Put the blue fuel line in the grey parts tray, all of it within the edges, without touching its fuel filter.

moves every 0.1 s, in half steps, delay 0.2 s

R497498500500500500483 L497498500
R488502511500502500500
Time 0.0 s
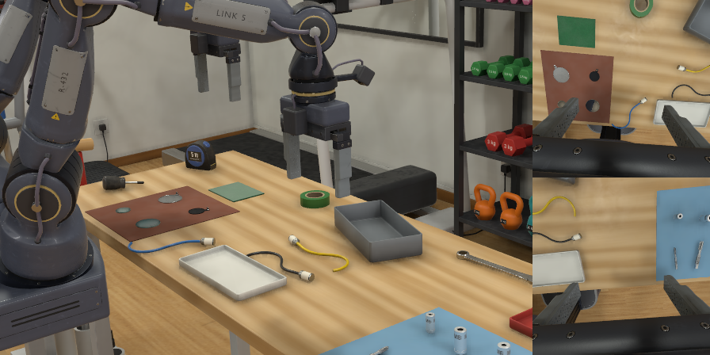C518 R513606563500600500556500417110e437527556 L470593672500600500556500417110e392531679

R473510530500506500466
R457520553500510500500
R444526573500514500471
R436530582500516500500
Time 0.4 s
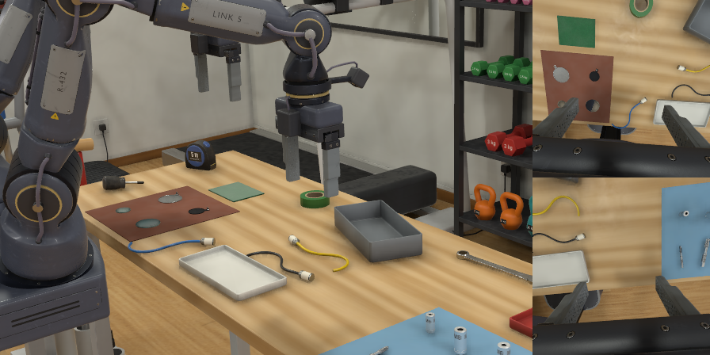C518 R510607567500600500554500416082e436526556 L470593672500600500556500417110e392531679

R435532584500518500481
R436532582500516500500
R435534584500516500480
R434532585501518498500
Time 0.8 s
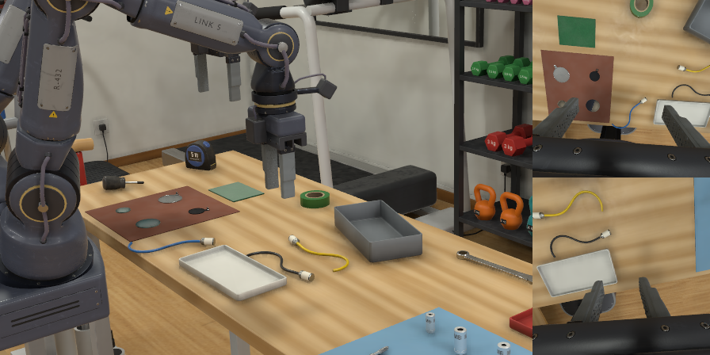C518 R497614584500600500543500410043e431524556 L470593672500600500556500417110e392531679

R432532584500518500500
R434532583500516500500
R435534584502516501500
R436532582503518500500
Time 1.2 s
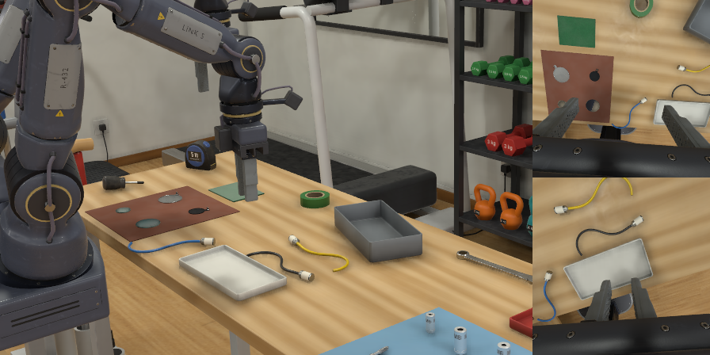C518 R483622601500600499532499405026e430524557 L470593672500600500556500417110e392531679

R434532585500518500500
R435532584500516500500
R436534582502516501500
R438538581503518500500
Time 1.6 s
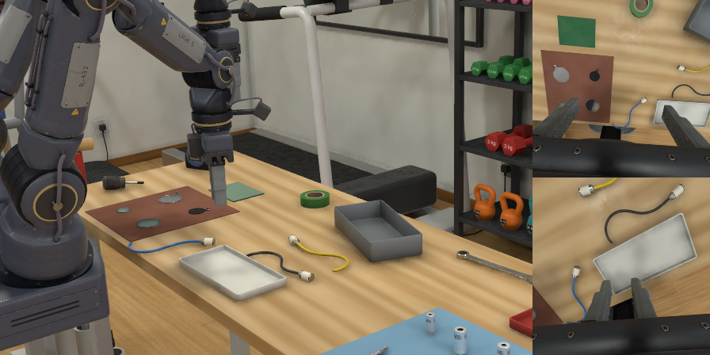C518 R470629618500600499520499402026e436524563 L470593672500600500556500417110e392531679

R437544578501518498500
R445548569500516500500
R456548555502514501500
R473544537502510501500
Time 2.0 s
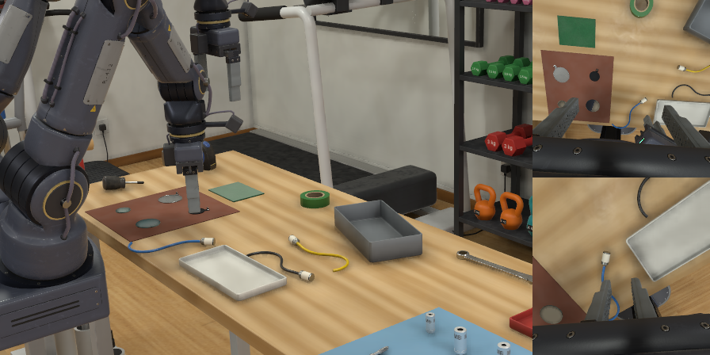C518 R456638635501600499508499400026e444526576 L470593672500600500556500417110e392531679

R482538522
R488526511
R495510503
hold
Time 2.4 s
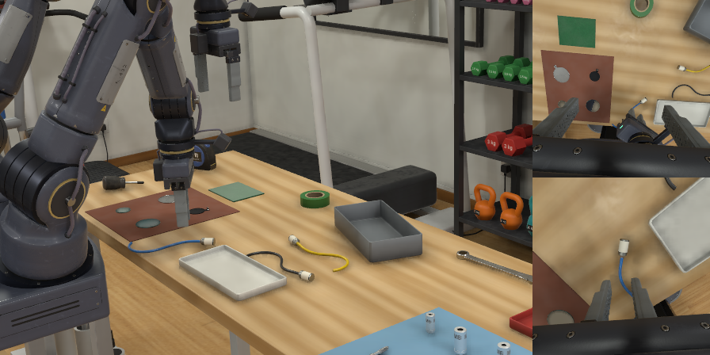C518 R451647642500600499502499400026e449530589 L470593672500600500556500417110e392531679

hold
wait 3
R496498499
hold
hold
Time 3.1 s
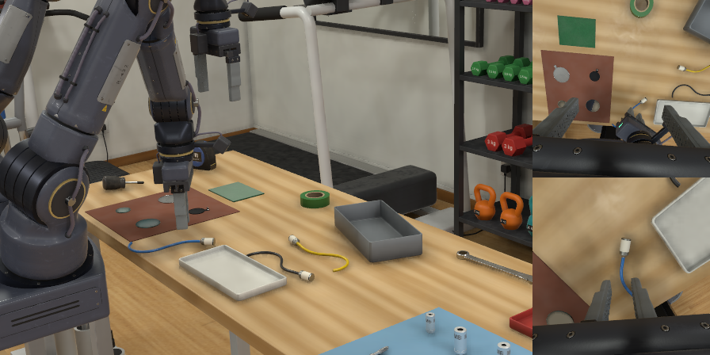C518 R451648642500600500502500400026e449530591 L470593672500600500556500417110e392531679

hold
R500510500500502500500e509506505
R501522498500504500500e514512514
R501530498500504500500e515514520
R498530499e512512523
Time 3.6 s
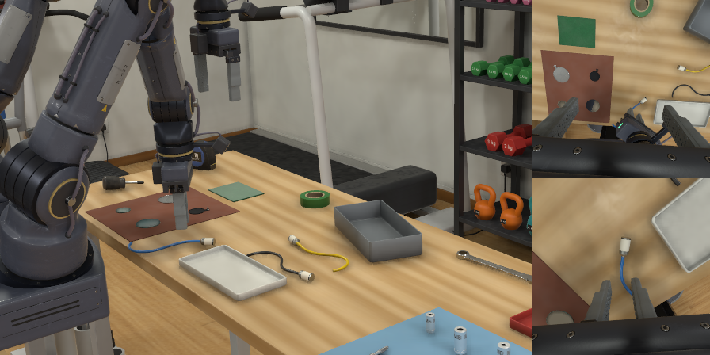C518 R451648642500600500502500400026e450531591 L470593672500600500556500417110e392531679

R498528499e511512522
R498520499e508508519
R498514499e506506512
R498508499e504504508
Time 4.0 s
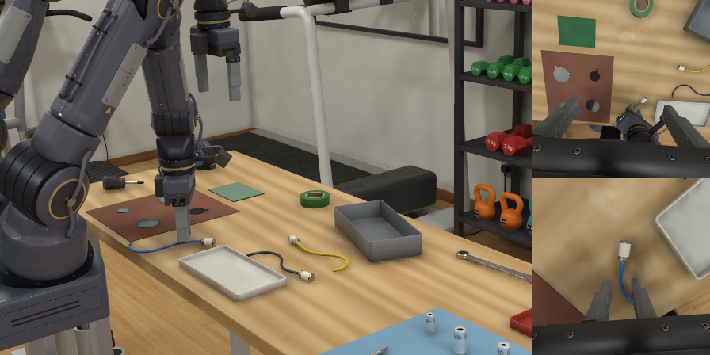C518 R451655642500600500500500400026e452533595 L470593672500600500556500417110e392531679

R497504500e503504505
Re502502501
hold
R500498500501502498474
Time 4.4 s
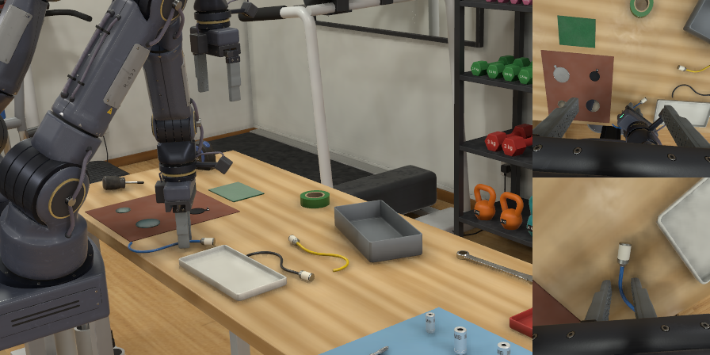C518 R451657642500600500500500400026e453534597 L470593672500600500556500417110e392531679

hold
R498500499500500500500
hold
hold
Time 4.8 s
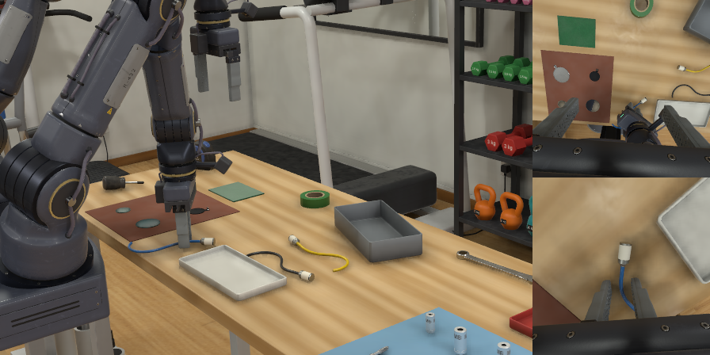C518 R451657642500600500499500400022e453534597 L470593672500600500556500417110e392531679

hold
hold
hold
hold
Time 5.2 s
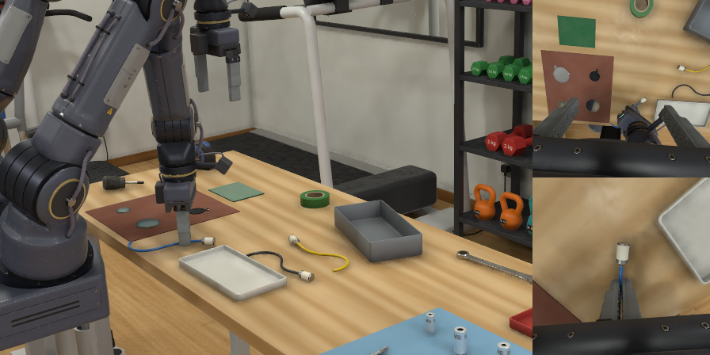C518 R451657642500600500499500400003e453534597 L470593672500600500556500417110e392531679

R500480497
R502460494
R507440488500502500500
R518426481500508500500
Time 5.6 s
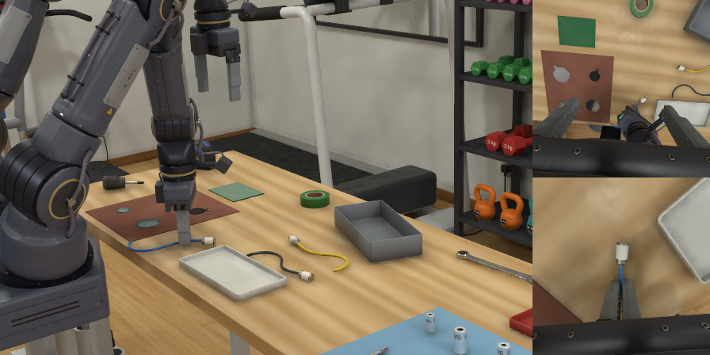C518 R451656642500600500499500400003e452534596 L470593672500600500556500417110e392531679

R541428469498522499500
R565438457498536499500
R581460450500544500500
R589478446500548500500
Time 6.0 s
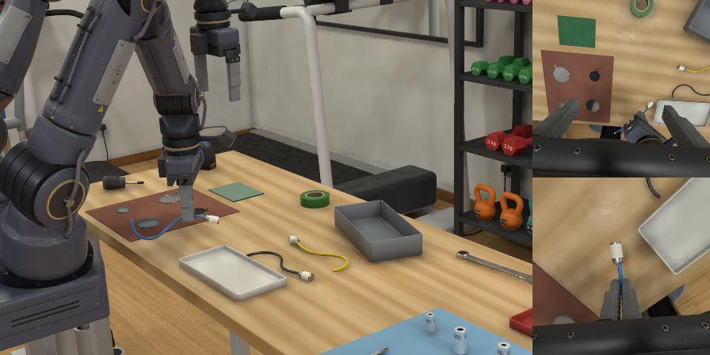C518 R456642638500600500492500400003e447528583 L470593672500600500556500417110e392531679

R593486449500548500500
R596486454498548499500
R598486461498548499500
R602488472500550500500
